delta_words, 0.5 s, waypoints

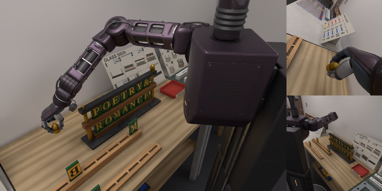R -349 544 551, 0 100 1, -94 0 -34, 19, tips 12 20 105, 20 52 105, 6 52 105, -8 34 51, -17 34 46. Base. Camera 729, -1 58 82, 100 1 0

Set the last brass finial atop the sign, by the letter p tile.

R right 35 up 60 away 39 ccw 37 close 15t502513497i499493498m500494498r500500500l500500500 B500500500
